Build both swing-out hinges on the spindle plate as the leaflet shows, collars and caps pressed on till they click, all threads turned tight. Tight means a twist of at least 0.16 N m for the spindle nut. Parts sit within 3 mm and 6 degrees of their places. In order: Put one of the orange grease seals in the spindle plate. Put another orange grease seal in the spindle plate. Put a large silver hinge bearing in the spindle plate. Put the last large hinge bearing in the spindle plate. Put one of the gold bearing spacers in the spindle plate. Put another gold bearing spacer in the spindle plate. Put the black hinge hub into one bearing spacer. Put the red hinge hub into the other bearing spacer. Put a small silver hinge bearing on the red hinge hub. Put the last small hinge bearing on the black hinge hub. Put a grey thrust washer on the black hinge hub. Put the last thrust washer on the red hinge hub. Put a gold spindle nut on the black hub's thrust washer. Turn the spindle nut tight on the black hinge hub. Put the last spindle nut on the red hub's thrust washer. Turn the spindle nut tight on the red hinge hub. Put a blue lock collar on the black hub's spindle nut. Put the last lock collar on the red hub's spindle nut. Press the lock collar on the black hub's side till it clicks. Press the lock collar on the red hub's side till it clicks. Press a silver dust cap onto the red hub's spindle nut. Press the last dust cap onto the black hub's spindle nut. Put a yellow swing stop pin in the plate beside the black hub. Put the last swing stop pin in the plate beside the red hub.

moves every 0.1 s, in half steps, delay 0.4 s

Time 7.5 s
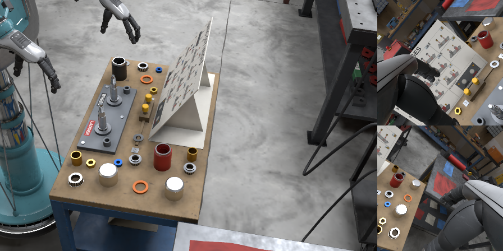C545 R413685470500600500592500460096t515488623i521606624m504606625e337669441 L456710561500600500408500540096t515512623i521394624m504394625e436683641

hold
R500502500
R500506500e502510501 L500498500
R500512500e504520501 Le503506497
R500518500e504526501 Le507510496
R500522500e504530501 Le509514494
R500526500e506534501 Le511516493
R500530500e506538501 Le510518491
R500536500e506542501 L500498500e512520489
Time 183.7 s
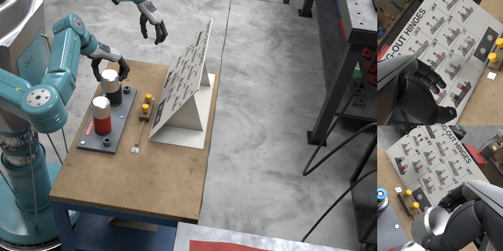C545 R452723530500600500597500526050t515514624i521579625m504579625e429685453 L482732594500600501417499556038t515479625i521427626m504427625e422674667

R497554534e507528532
R498542512
R500520502
hold
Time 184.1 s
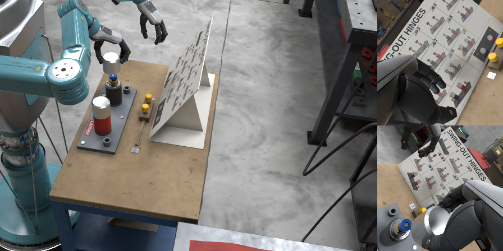C545 R451726551500600500597500526050t514514624i521579625m504579625e435685473 L482733594500600501417499556038t515479625i521427626m504427625e422674667

hold
hold
R500510498t504538490
R500522498
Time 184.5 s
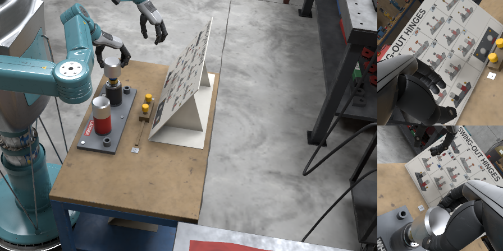C545 R450733554500600500597500526050t514514624i521579625m504579625e436689474 L482732594500600501417499556038t515479625i521427626m504427625e422674667

R500534500
R500540500
R500540500
R500536500
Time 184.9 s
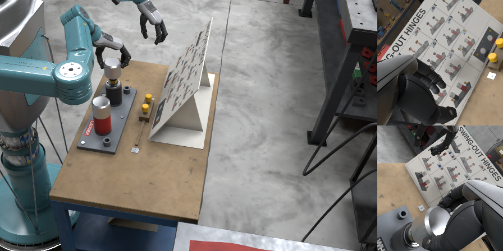C545 R451735553500600500596500526050t514514624i521579625m504579625e436690474 L482732594500600501417499556038t515479625i521427626m504427625e422674667

R500528500
R500520500
R500516500
R500514500
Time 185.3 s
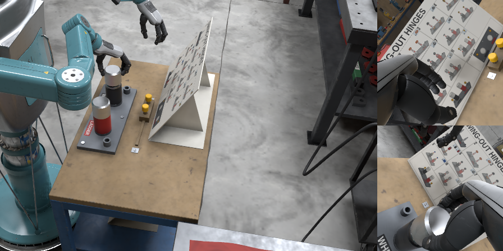C545 R451743553500600500596500526050t514514624i521579625m504579625e435695473 L482732594500600501417499556038t515479625i521427626m504427625e422674667

R500514500t505538489
R500514498
hold
hold
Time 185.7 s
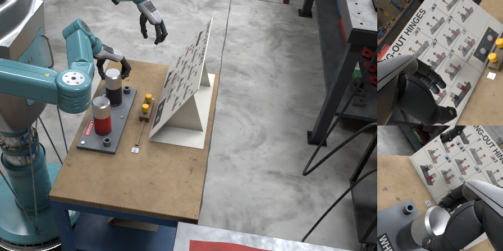C545 R451746554501600501596499526050t514514624i521579625m504579625e435697473 L482732594500600501417500556038t515479625i521427626m504427625e422674667

R500508500
R500502500
R500498500
R500494500e500488502
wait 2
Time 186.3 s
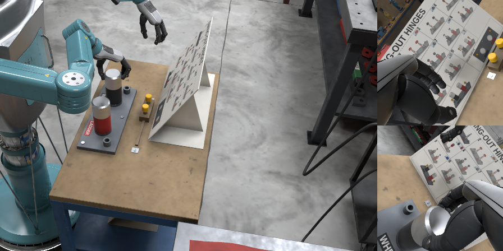C545 R451746554500600500596500526050t514514624i521579625m504579625e435697473 L482733594500600501417499556038t515479625i521427626m504427625e422674667

hold
hold
Rt502520497i499487498m500493499
Rt500501500i500500501m500499500
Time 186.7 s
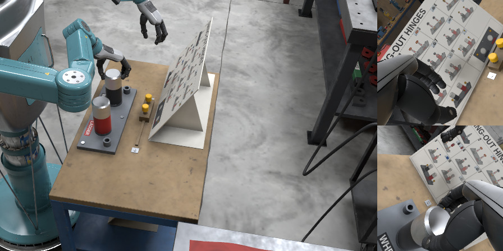C545 R451746554500600500596500526051t514513624i521579625m504579625e435696474 L482732594500600501417499556038t515479625i521427626m504427625e422674667

Rt500499500i500501500m500501500
Rt500499500i500501500m500502500 L500498498
Rt500499500i500502500m500502500 L500492486
R500496498t500498500i500502500m500503500 L500488470500504500500
R500480498t501492500i500508500m500508500 L501512446500508500500
R500460494m500508500 L503542428498510500500
R502448472t501495500m500504500 L501558418498510500500
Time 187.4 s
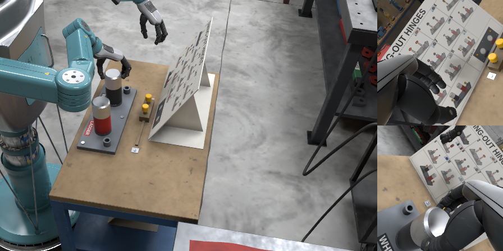C545 R451745554500600500596500526056t514511624i521581626m504582626e435695474 L482732593500600501417499556038t515479625i521427626m504427625e422674666

R507448444t500499500 L501560416500510500500
R511468418t500501500 L501560414500512498500
R514488404e466490403 L501562414498512498500
R514498398 L501558420498510500500
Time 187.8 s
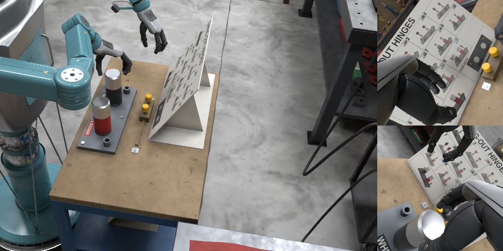C545 R451738551500600500596500526071t515504624i521589626m504589626e435692471 L483738579499600500421499561038t515479625i521427626m504427625e432673658

R514498398 L501554428500510500500e543524433
R514498396 L501542442500508498500e531522448
R516498396 L501528460498506498500e519516466
R514498398 L500514482
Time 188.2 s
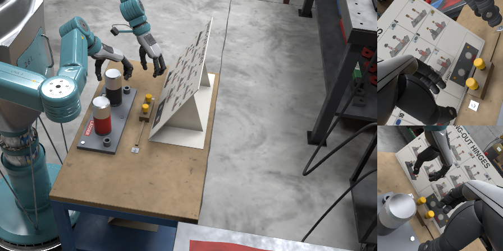C545 R453734532500600500596500526070t515504624i521589626m504589626e428689452 L483751561499600500426499567038t515479625i521427626m504427625e444677643

R514498398498498500500
R514498398 L500500500500500500500
R516498396
R516498396
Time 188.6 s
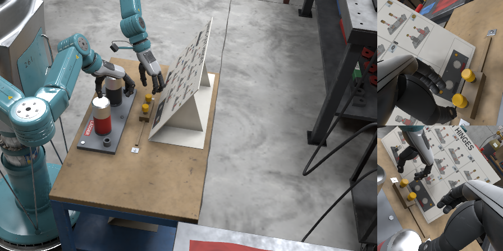C545 R456733511500600500596500526070t515504624i521589626m504589626e414690433 L483757552500600500429500570038t515479625i521427626m504427625e449681635

R514498398500500500500e423494459
R514498404e432492469
R513498410
R509500430
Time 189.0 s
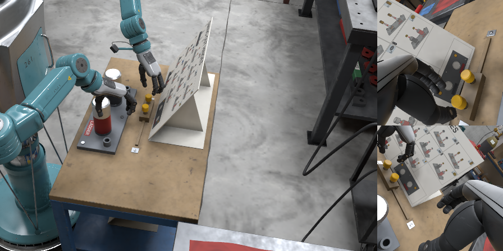C545 R459733489500600500596500527070t515504624i521589626m504589626e397691420 L483757552500600500429500570038t515479625i521427626m504427625e449681635

R507500452
R504500476
hold
hold
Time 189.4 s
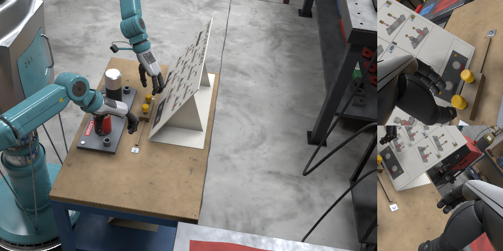C545 R462732471500600500596500527070t515504624i521589626m504589626e384690415 L483757552500600500429500570038t515479625i521427626m504427625e449681635

R500500500
hold
L498508498
L494522496
L492532494
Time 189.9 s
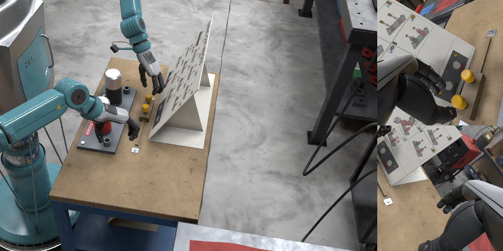C545 R462732468500600500596500527070t515504624i521589626m504589626e383690414 L483757552500600500429500570038t515479625i521427626m504427625e449681635

L494536496
L498532498
L500524498
L500512500
hold
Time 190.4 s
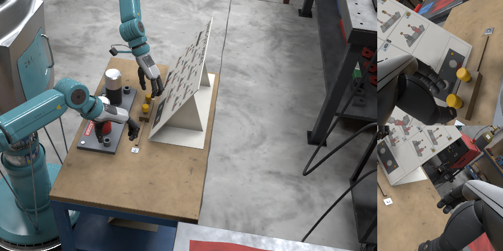C545 R462732468500600500596500527070t515504624i521589626m504589626e383690414 L482762552500600500429500570038t515479625i521427626m504427625e450685634

L500502500
hold
L500500500
hold
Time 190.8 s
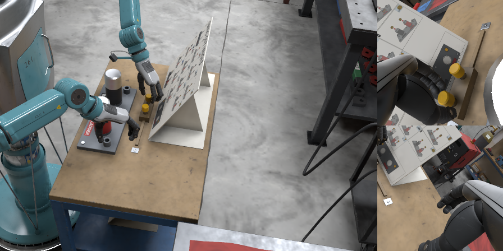C545 R462732468500600500596500527070t515504624i521589626m504589626e383690414 L482766551500600500429500570038t515479625i521427626m504427625e450687634

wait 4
Rt500506500i500496500m500494500 Lt500493500i500507500m501505500
Rt500511500i500491500m500489500
Rt500512500i500490500m500488500 Li500507500m500505500
Rt500511500i500490500m500489500 Lt500495500i500507500m500505500
Rt500503500i500495500m500494500 Lt500495500i500507500m500505500
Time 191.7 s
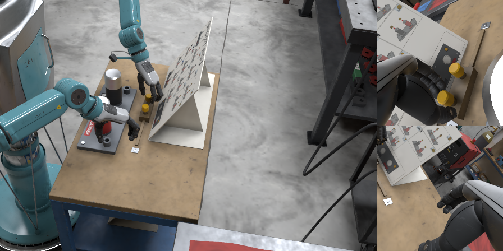C545 R462732468500600500596500527070t515504624i521589626m504589626e383690414 L482767551500600500429500570037t515479625i521427626m504427625e450687634

Rt500502500i500494500 Lt500495500i500507500m500505500
Rt500503500 Lt500500499i500502499m500505500
Ri500496499m500498499 Lm500505500
Rt500501500i500499500m500499500 Lt500500499m500505500
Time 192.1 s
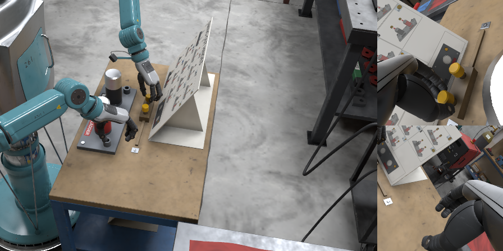C545 R462732468500600500596500527044t515518624i521577626m504575626e383690414 L482767551500600500429500570022t515472625i521436626m504434625e450687634

Rt500501500 Lt500498500i500503500m500501500
Lt501493499i500505499m500500499
Lt501489498i500507498m500501499
R502494508500498500500 L498490502t501491498m500502499
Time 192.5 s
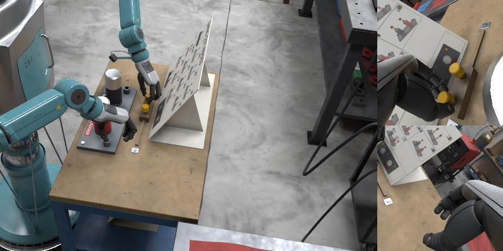C545 R462732468500600500596500527037t515520625i521572625m504572625e383690414 L482767551500600500429500570020t515473624i521437626m504439626e450687634

R506482522500496500500 L500470500
R511488548500494500500 L500446500
R519512574500492500500 L498424502500498500500e492448506
R525534592500488500500 L486418512502496500500t501491498i499507498e484440520
